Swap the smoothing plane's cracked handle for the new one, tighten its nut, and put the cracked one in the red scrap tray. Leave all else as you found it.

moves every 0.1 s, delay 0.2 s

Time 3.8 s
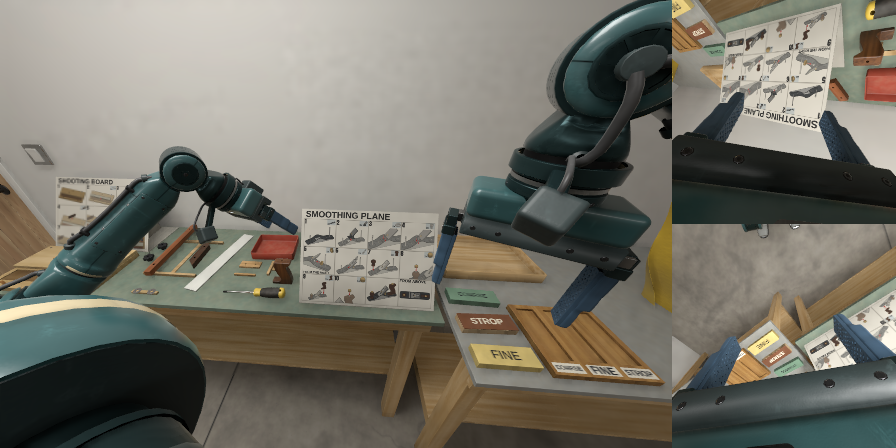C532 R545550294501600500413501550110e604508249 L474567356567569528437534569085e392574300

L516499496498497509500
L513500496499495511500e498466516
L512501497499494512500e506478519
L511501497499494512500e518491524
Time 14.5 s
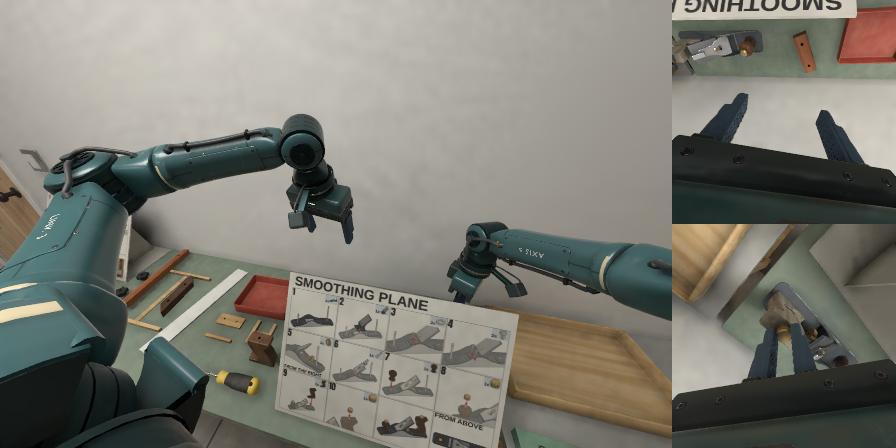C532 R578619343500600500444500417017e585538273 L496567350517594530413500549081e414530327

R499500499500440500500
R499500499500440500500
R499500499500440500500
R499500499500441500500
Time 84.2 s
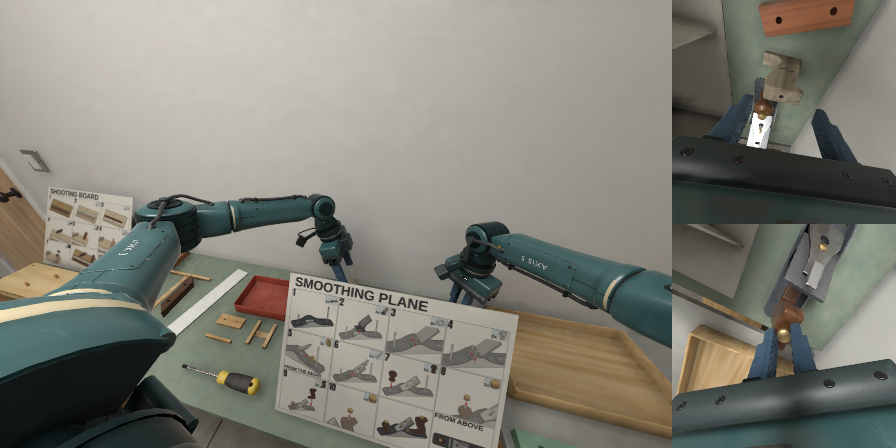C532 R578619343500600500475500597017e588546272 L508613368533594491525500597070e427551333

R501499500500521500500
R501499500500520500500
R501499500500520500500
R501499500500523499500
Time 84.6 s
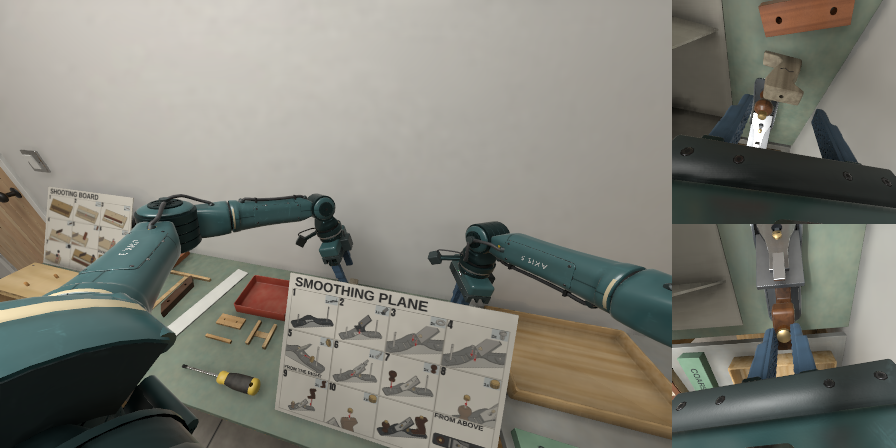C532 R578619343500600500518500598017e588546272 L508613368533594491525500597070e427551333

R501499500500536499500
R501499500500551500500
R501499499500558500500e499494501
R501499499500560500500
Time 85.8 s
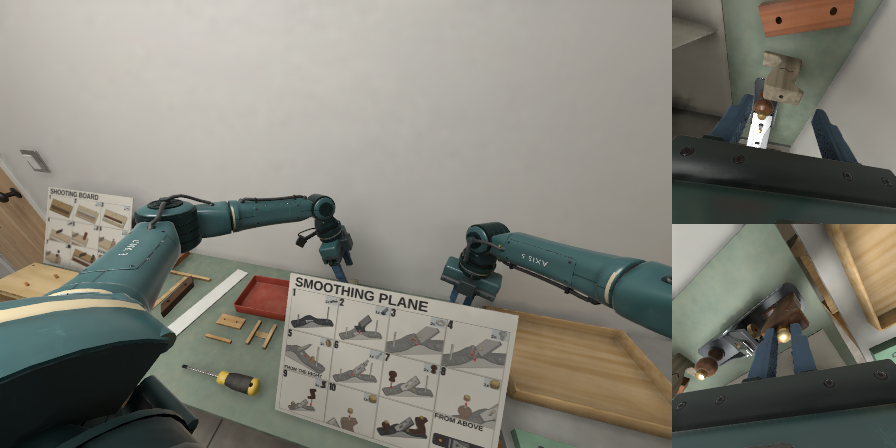C532 R578619343500600500563500423017e587543272 L508613368533594491525500597070e427551333

R500499500500559500500
R500499500500560500500
R500499500500560500500
R500499500500552500510
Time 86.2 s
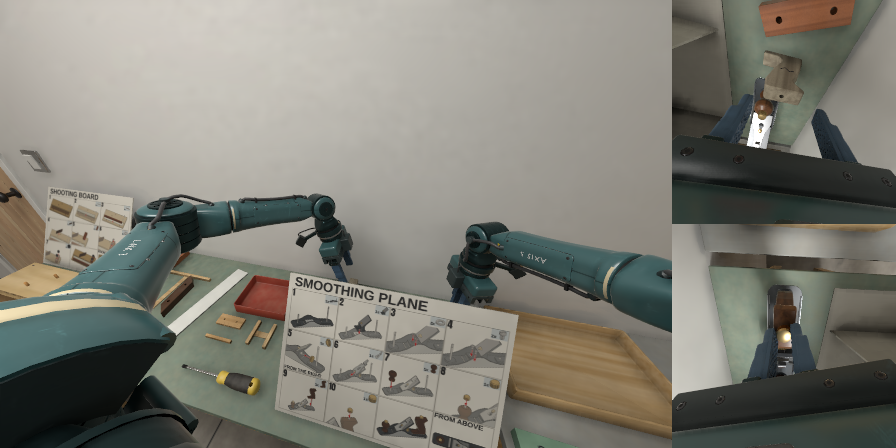C532 R578619343501600500480500402017e586541273 L508612368533594491525500597070e427551333

R500499500500509500508
R500500500
hold
hold
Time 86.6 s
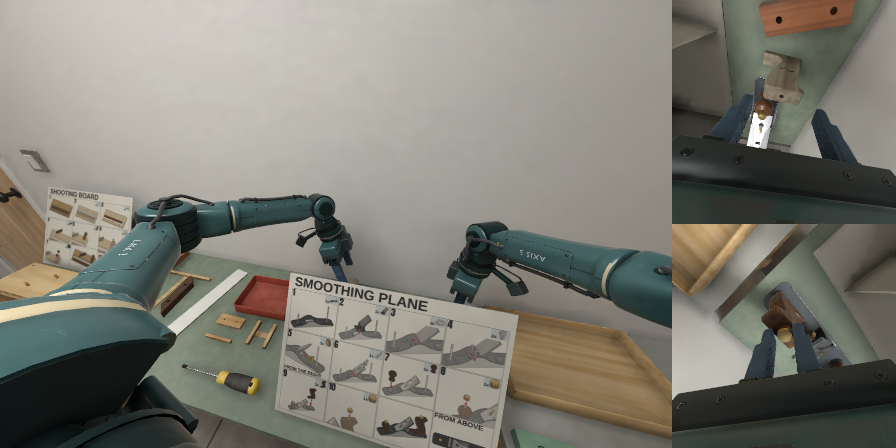C532 R578618343501600500441500419025e586540273 L508612368533594491525500597070e427551333

hold
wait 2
R500500500500496500500
R500500500500479500500
R500500500500460500500
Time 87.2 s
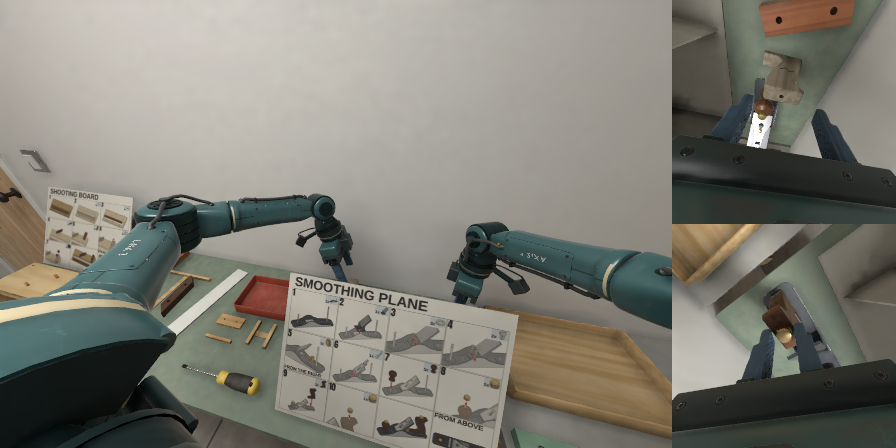C532 R578619343501600500442500418025e586540273 L508612368533594491525500597070e427551333

R500500500500451500500
R500500500500452500500
R500500500499471500500
R500500500500489500500
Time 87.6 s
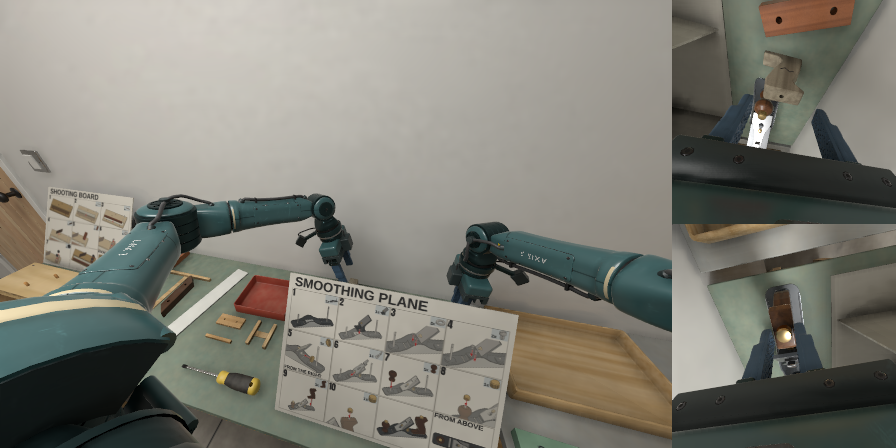C532 R578619343501600500497500400025e587542273 L508612368533594491525500597070e427551333

hold
R500500500500500500475
hold
hold
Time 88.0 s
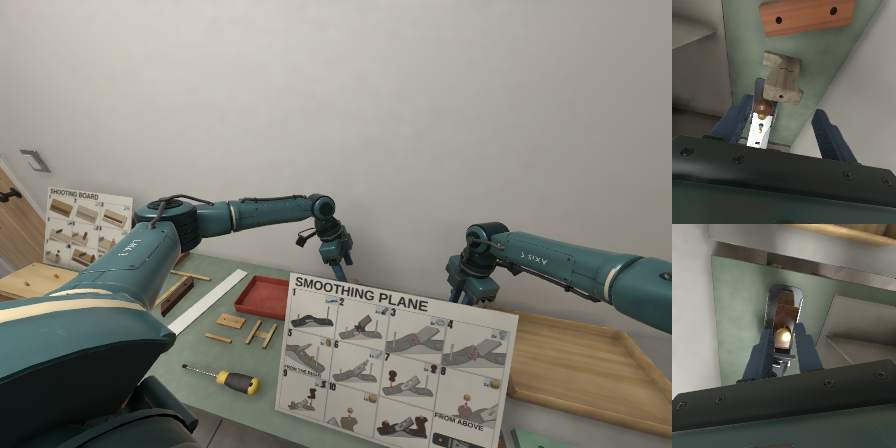C532 R578619343501600500515500401025e587542273 L508612368533594491525500597070e427551333

hold
R500500500500503500500
R500500500500515500500
R500500500500527500500
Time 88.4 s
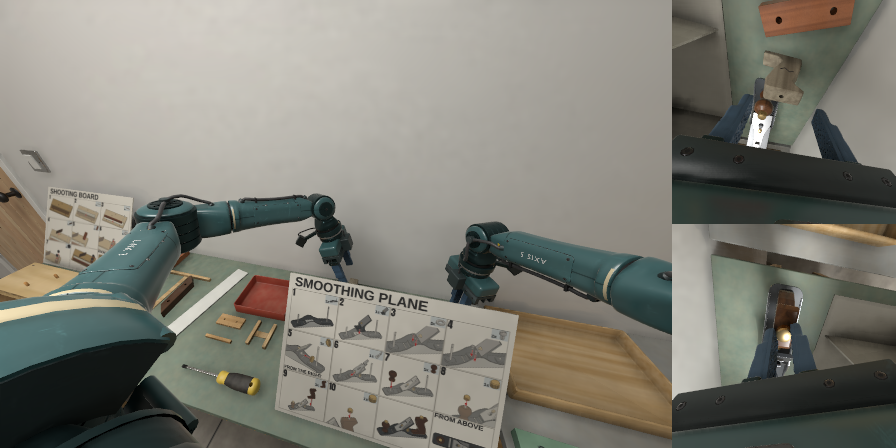C532 R578619343501600500515500401017e587542273 L508612368533594491525500597070e427551333

R501500500500533500500
R501500500500535500500
R500500500500535500500
R500500500500532500500
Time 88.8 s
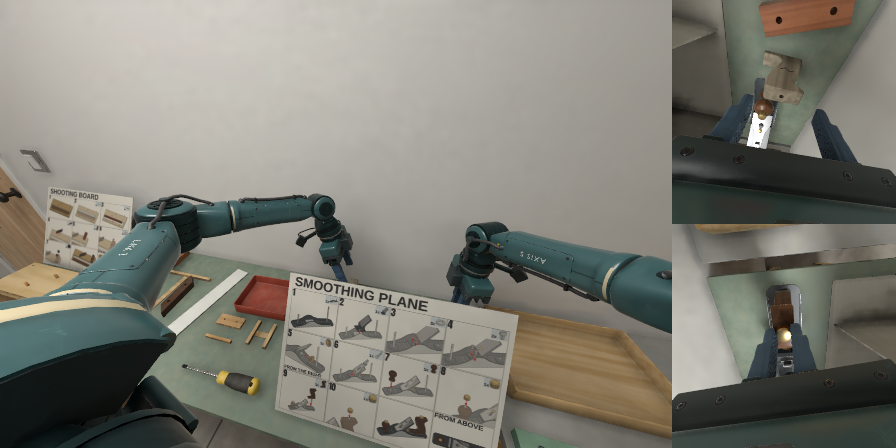C532 R578619343500600500476500403017e586541273 L508612368533594491525500597070e427551333

R500500500500520500500
hold
hold
hold
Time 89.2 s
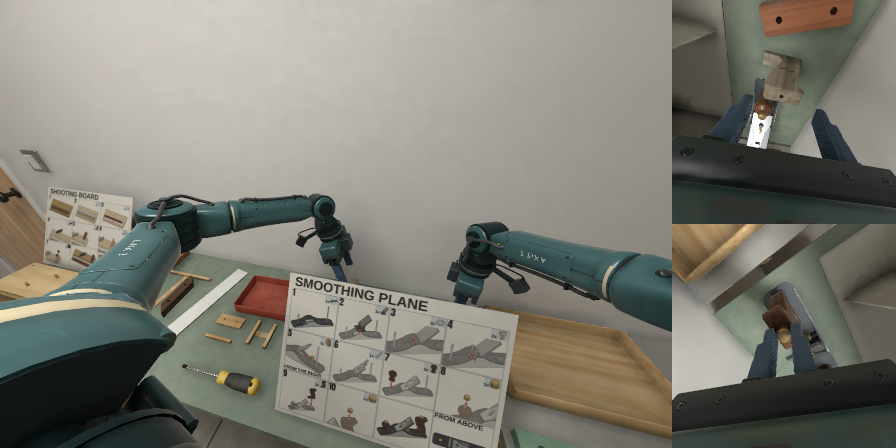C532 R578619343500600500442500418017e586541273 L508612368533594491525500597070e427551333

hold
hold
R500501500
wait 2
R500501500500511500500
R500501500500521500500
R500501500500524500500
R500501500500522500500
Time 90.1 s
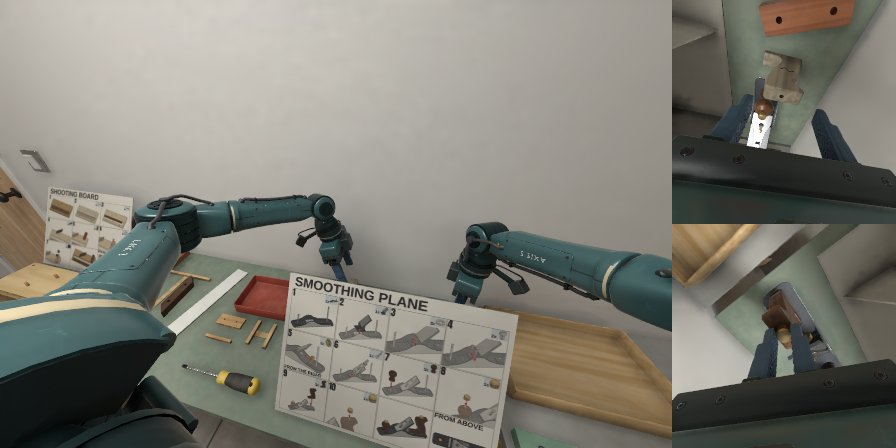C532 R578619343500600499434500425017e586541273 L508612368533594491525500597070e427551333

R500501500500514500500
R500500501500505500500
hold
hold
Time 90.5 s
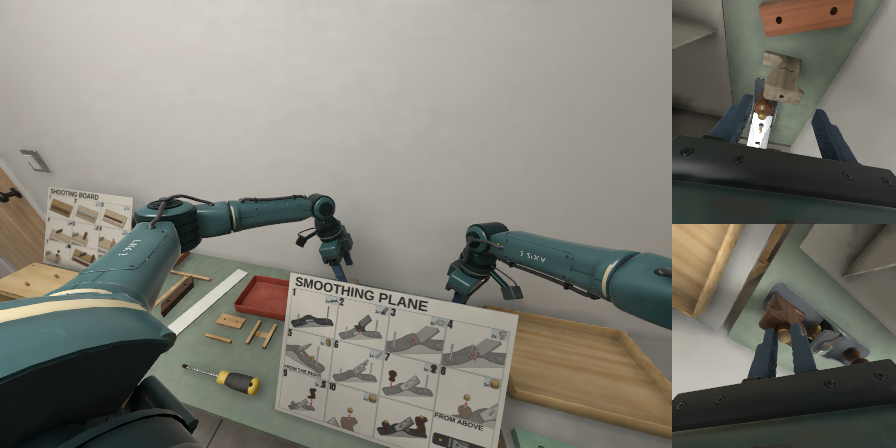C532 R578619343500600499417500444017e586541273 L508612368533594491525500597070e427551333

R500500500500500500513
hold
hold
hold
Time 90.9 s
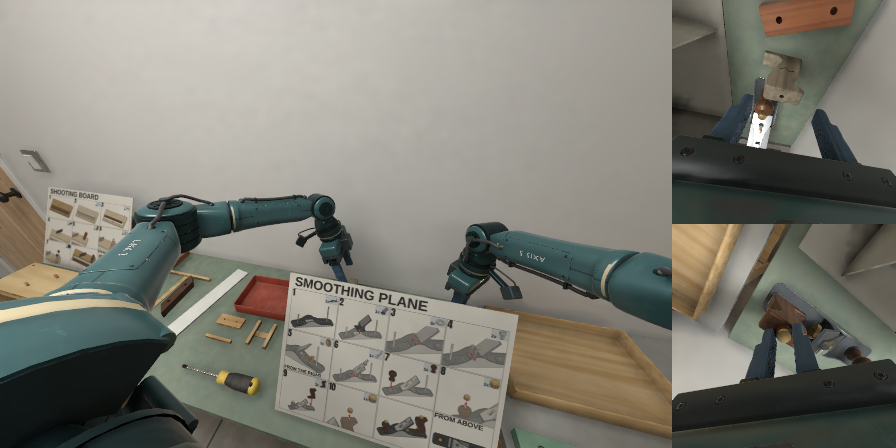C532 R578619343500600499417500445029e586540273 L508612368533594491525500597070e427551333

R500494500500500500510
R500483500
R501471500500502500509 L502506499
R502464499500505500500e503474495 L506516498
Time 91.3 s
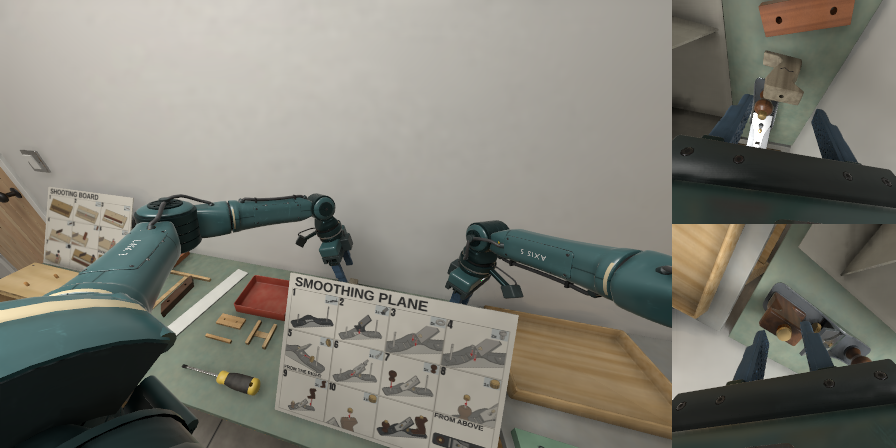C532 R578614343500600499417500445044e586538273 L508613368533594491525500597070e427551333

R503456497500509500507 L508523497500501500500
R505448494500513500500 L508524497
R506444488500516500508 L507522497
R507445481500516500500e503450480 L506517498
